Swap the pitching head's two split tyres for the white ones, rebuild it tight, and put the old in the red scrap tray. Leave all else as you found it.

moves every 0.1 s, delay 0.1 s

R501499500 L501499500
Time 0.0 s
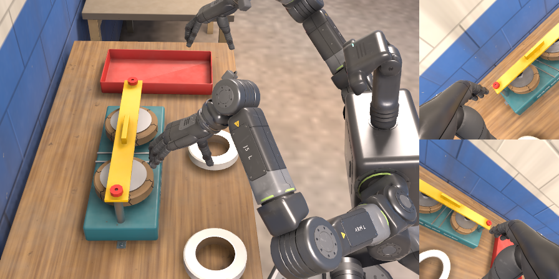C543 R507675536500600500401500511096t515488623i521606624m504606625r487607622l472604602e578666584 L493687435500600500599500489096t515512623i521394624m504394625r487393622l472396602e550677372

hold
Li501500500r500511501l500502501
Li502500500m501500500r500542494l502524507
Li502500500m502500500r502563467l506554496
Lr503549448l507560468
Ll504536455
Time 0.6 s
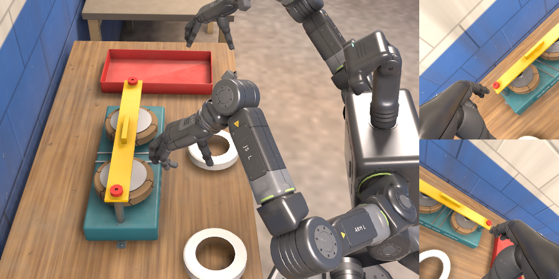C543 R507675536500600500401500511096t515488623i521606624m504606625r487607622l472604602e578666584 L493687435500600500599500489096t515512623i523395624m506394625r489458589l477452596e550677372

Ll501509466
Ll500499488
Lr500499495l501500495
Ll501500496
Ri501500500r500489501l500498501 Ll500499497
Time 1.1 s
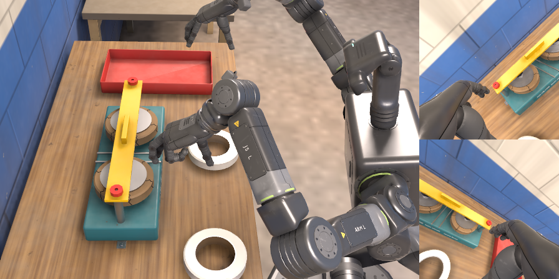C543 R507675536500600500401500511096t515488623i521606624m504606625r487607622l472604602e578666584 L493687435500600500599500489096t515512623i523394624m506394625r490460567l479462561e550677372

Ri502500500m501500500r500458494l502476507
Rm502500500r502437467l506446496
Rm502500500r503451448l507440467
Ri501500500l505464455
Rl501491466
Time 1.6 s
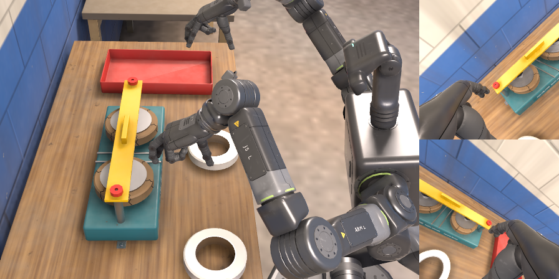C543 R507675536500600500401500511096t515488623i523605624m506606625r490539574l479538575e578666584 L493687435500600500599500489096t515512623i523394624m506394625r490460566l479461560e550677372

Rl500501485
Rr500501495
R502495500 L502495500e497502502
R504487500500500501500r500500498e496497499 L504487500500500501500e493503505
R505477499r500500499e495492497 L504477500e492499508
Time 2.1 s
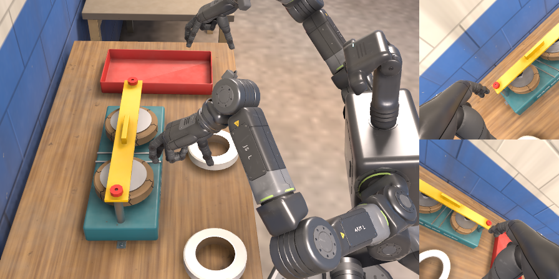C543 R507673536500600500401500511096t515488623i524605624m506606625r490540567l479539560e577665584 L493685435500600500599500489096t515512623i523394624m506394625r490460566l479461560e549678372

R504471499e494487495 L504470500500500501500e492494511
R503470500e496482493 L502470500e493490513
R501472500e498480494 L501472500e496488512
R500476500e500480495 L500477500e498487509
R499477500e500480495 L500478500e498487509
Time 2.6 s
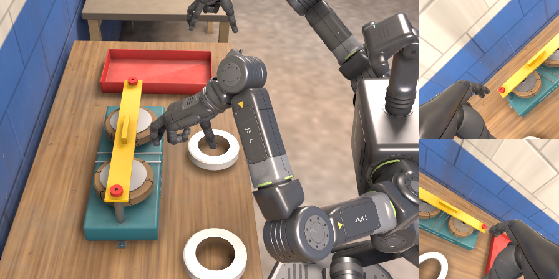C543 R508660536499600500401499511096t515488623i524605624m506606625r490540566l479539560e576656581 L494671435499600500599501489096t515512623i523394624m506394625r490460566l479461560e547672377

R499478500e500481496 L499478500e498488510
R499481500e500482497 L499480500e497490511
R499487500e500486499 L499487501500500499500e497495509
R498496501500500499500e498495499 L499496500e495503508
L499500500e496505506
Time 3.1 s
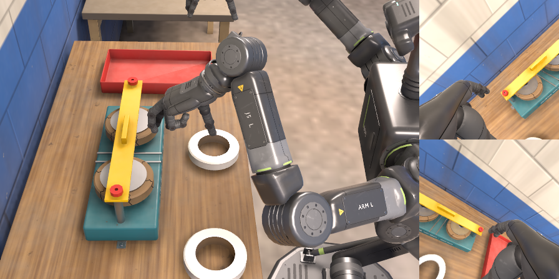C543 R508652536500600500401500511096t515488623i524605624m506606625r490540566l479539560e576649580 L493664435500600500599500489096t515512623i523394624m506394625r490460566l479461560e546669382

hold
hold
R503497499500500501500
hold
B503498502
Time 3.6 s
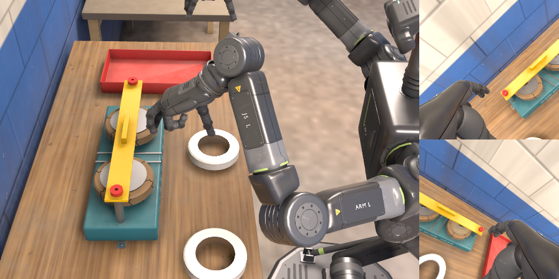C543 R507653536500600500401500511096t515488623i524605624m506606625r490540566l479539560e576649580 L493664435500600500599500489096t515512623i523394624m506394625r490460566l479461560e545670382

B513492506
B526484513
B538476519
B546471523
B551468524
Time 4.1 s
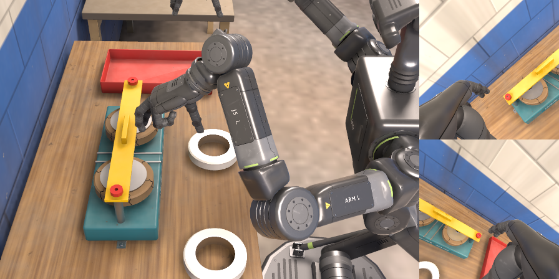C543 R491653540500600500400500506096t515488623i524605624m506606625r490540566l479539560e557650588 L482664438500600500600500494096t515512623i523394624m506394625r490460566l479461560e536670389

B552468525
B549470524
B543474522
B533480517
B520487510
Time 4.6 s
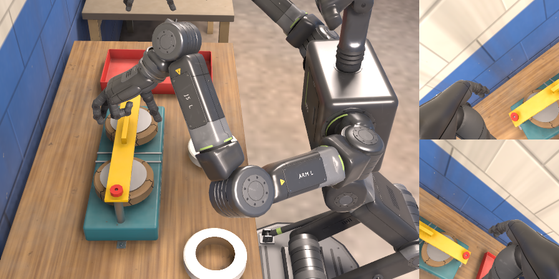C543 R462653546500600500400500498096t515488623i524605624m506606625r490540566l479539560e526649598 L461665444501600500600499502096t515512623i523394624m506394625r490460566l479461560e521670398

hold
hold
hold
hold
hold
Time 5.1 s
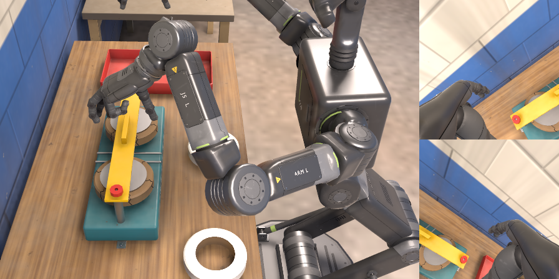C543 R463652545499600500400499497096t515488623i524605624m506606625r490540566l479539560e524649599 L462664443500600500600500503096t515512623i523394624m506394625r490460566l479461560e520670398

hold
hold
hold
hold
hold
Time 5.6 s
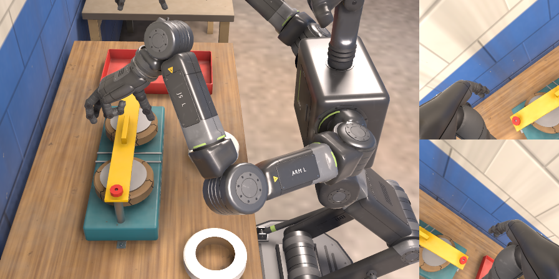C543 R461653545500600500400500497096t515488623i524605624m506606625r490540566l479539560e523649599 L461664444500600500600500503096t515512623i523394624m506394625r490460566l479461560e520670399

hold
hold
R501500499499500500500
R501500497497501500500
R501501494494501500500
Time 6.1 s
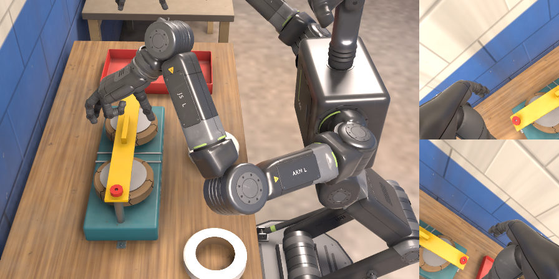C543 R461653545500600498400500497096t515488623i524605624m506606625r490540566l479539560e523650599 L461664444500600500600500503096t515512623i523394624m506394625r490460566l479461560e520670399

R501503490491502499500e500502502
R501505487488503498500e501503504
R501505484485504498500e501505505
R501505481481505497500e501507506
R502505478477506495500e501508507
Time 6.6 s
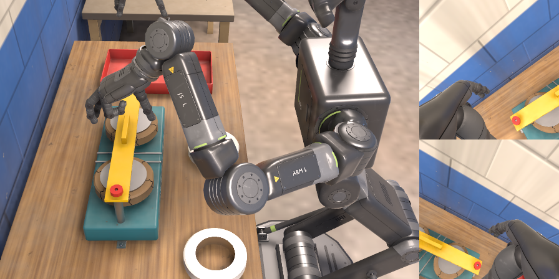C543 R461655537502597477400503502096t515488623i524605624m506606625r490540566l479539560e524652601 L461665444500600500600500503096t515512623i523394624m506394625r490460566l479461560e520670399

R503505475474508493500e501510508
R505504473471509491500e501512509
R507502472469510488500e502511509
R508499472466511485500e503513511
R509496473464512481500e503511510
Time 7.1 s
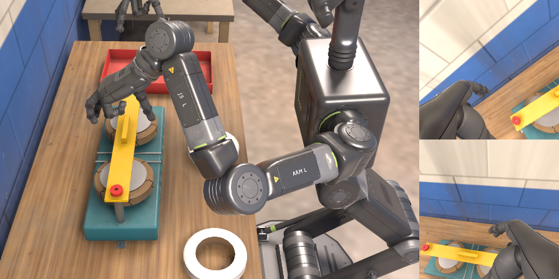C543 R463656522510574433404524512096t515488623i524605624m506606625r490540566l479539560e525657605 L461664444500600500600500503096t515512623i523394624m506394625r490460566l479461560e520670399

R509493475463513478500e504512511
R508491478461514474500e504513511
R508488482460515469500e505515512
R506486486459515465500e505517512
R504485491459515461500e506516512
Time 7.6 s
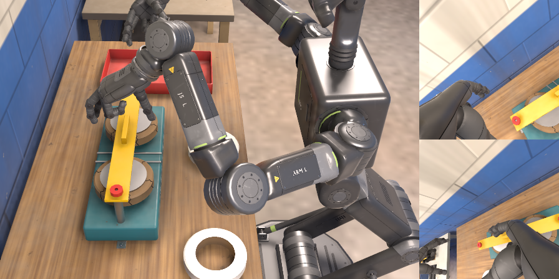C543 R467649511509511401428570502096t515488623i524605624m506606625r490540566l479539560e527663611 L461665444500600500600500503096t515512623i523394624m506394625r490460566l479461560e520670399

R501485496458514458500e506515511
R498486502458514454500e509515513
R494489508458513452500e508516512
R491492512458512449500e509515512
R488496516458511448500e510515512
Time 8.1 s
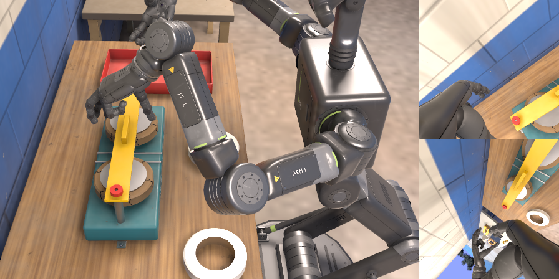C543 R463641513469451419489587452096t515488623i524605624m506606625r490540566l479539560e531670617 L461664444500600500600500503096t515512623i523394624m506394625r490460566l479461560e520670399

R486501520458510447500e511514512
R485506523459509448500
R485512525459508448500
R485518526459507449500
R486522526459507451500
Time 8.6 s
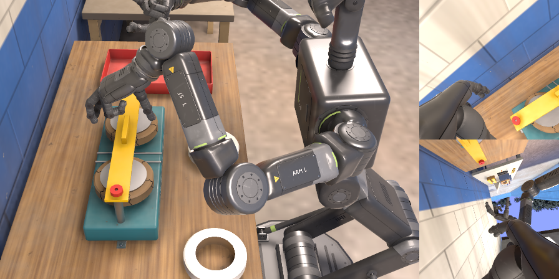C543 R453646526415462463531522407096t515488623i524605624m506606625r490540566l479539560e537676622 L461664444500600500600500503096t515512623i523394624m506394625r490460566l479461560e520670399

R487525526460507453500
R489528526461507455500
R492530524462507458500e511511508
R494531523464508461500e511507507
R496531522465509464500e511506507
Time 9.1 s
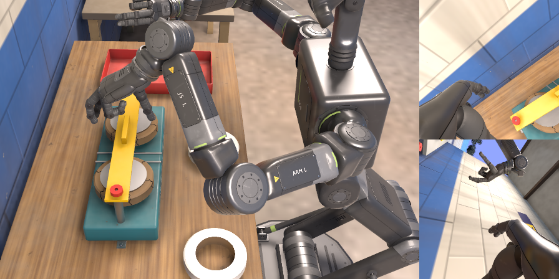C543 R447662539403516482506444417096t515488623i524605624m506606625r490540566l479539560e542681626 L461664444500600500600500503096t515512623i523394624m506394625r490460566l479461560e520670399

R498531520467509467500e510506506
R500530518471509471500e509505505
R501526516474509475500e508503504
R502525515476509478500e507502503
R503522512479508481500e506503503
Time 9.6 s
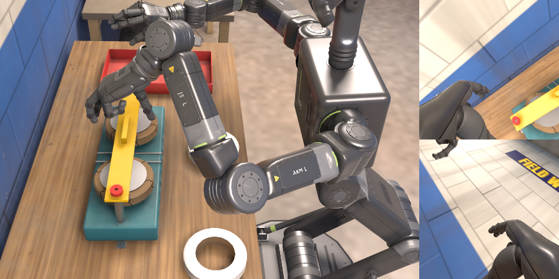C543 R447678548416551479462419456096t515488623i524605624m506606625r490540566l479539560e547683629 L461664444500600500600500503096t515512623i523394624m506394625r490460566l479461560e520670399

R503518510483507484500
R504515508487506487500
R503511506490505490500
R503507504493503494500
R502503502496502497500
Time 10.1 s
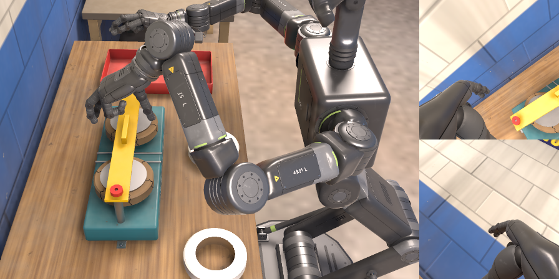C543 R448686552426562474442421478096t515488623i524605624m506606625r490540566l479539560e549684630 L461664444500600500600500503096t515512623i523394624m506394625r490460566l479461560e520670399

R501500500499501499500
R501499499
hold
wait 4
R502497499
hold
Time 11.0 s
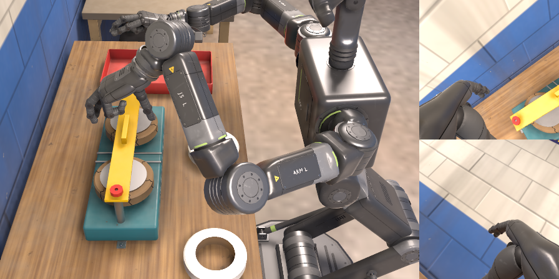C543 R448687552426562474441422479096t515488623i524605624m506606625r490540566l479539560e549685630 L461664444500600500600500503096t515512623i523394624m506394625r490460566l479461560e520670399

hold
hold
R501503499499506495500t500504501i500493501m500496500 L500505499500503500500t500496501i500507501m500504500e504501494
R501507498498512490500t500510501i500487501m500490500 L499512498500507500500t500490501i500513501m500510500e507503489
R501510497497515486500t500511501i500486500m500488500e481492490 L498519497500510500500t500489501i501514500m500512500e508509487
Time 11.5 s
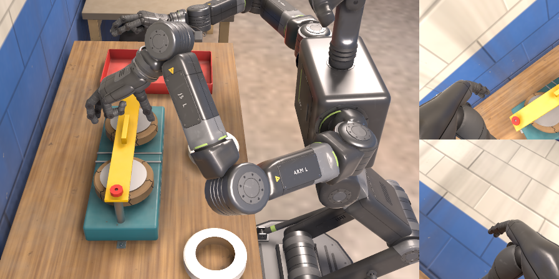C543 R449688552428566478436425485092t515493624i524597626m506601625r490540566l479539560e547684629 L461667444500600500600500499091t515507624i523403626m506399625r490460566l479461560e521670397

R500510497497516486500t500513500i500489500m500488500e480490489 L497523496500512500500t500487500i501511500m500512500
R499510498497516486500t500512500i500488500m500488500 L496525497500513500500t500488500i500512500m500512500
R500511498497516486500t500512500i500487500m500488500 L496527497501514501500t500488500i500513500m500512500
R499510499497516486500t500513500i500490500m500488500 L496526497501514501500t500487500i500510500m500512500
R500509499497516487500m500494500 L497526497500514500500m500506500
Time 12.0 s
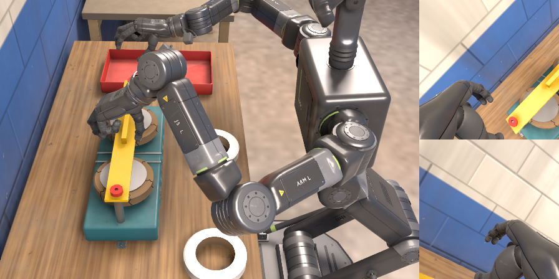C543 R448694552442581491419442509052t515512624i524577625m506581625r490540566l479539560e536680623 L458679442500600500597500477052t515488624i524423625m506419625r490460566l479461560e524679391

R500509498497516487500t500503500m500495500 L496525497500514500500t500497500m500505500
R499510499498516487500t500502500m500496500 L496526498500514500500t500498500m500504500
R499511499498516486500t500506499i500496499m500496499r500501499l500501499 L496526498500514500500t500494499i499505499m500504499r500500499l500500499
R499511500497516486500t500501500i500499500m500499500r500501500 L496526498500514500500t500499500i500501500m501501500r499500500l501500500
R499511500497516486500i500501500e481492480 L496526498500514500500i500499500r500500501
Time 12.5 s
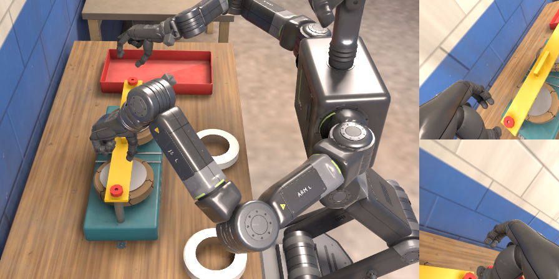C543 R448700552461592500413463534039t515520624i524573625m506575625r490540566l478539559e526678613 L456692441500600500589500455039t515480624i523427625m506425625r490460565l479461559e526687389

R499510500497515486500t500498500 L497526497500514500500t500502500r500500501
R499510499497516486500 L497526497500514500500
R499510499497516487500 L496525497501513501500
R499511500497516487500 L496524498501513501500
R499512501497516486500 L497522498500512500500
